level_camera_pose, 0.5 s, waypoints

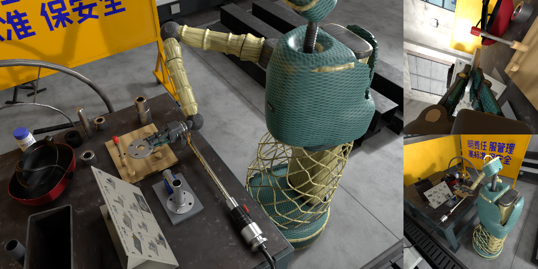R -290 1043 1006, -84 0 -54, -1 100 0, 10. Base. Camera 1226, -4 71 71, 100 6 0
R428761502416500446499600500010 B500500500

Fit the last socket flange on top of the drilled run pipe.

R453755469416498446498600499000
